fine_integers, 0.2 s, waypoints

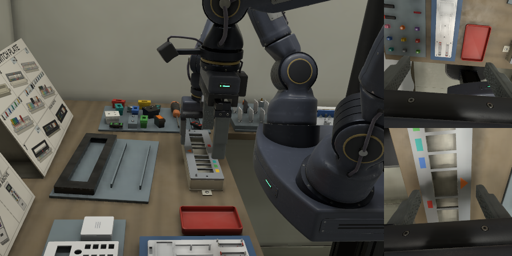R 324 -139 70, 0 0 -100, 100 2 0, 82. L 361 250 255, 0 0 -100, 0 -100 0, 110. Base. Camera 481 869 529, -12 -91 -38, -99 10 7
32359,-13947,6968,22029,22364,-44,8193,36145,24961,25495,-31410,0,33,11000,0,0,0

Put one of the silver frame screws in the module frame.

34649,-17093,8821,20934,23398,-52,4193,36151,24920,25505,-31404,0,15,11000,-33,29,1
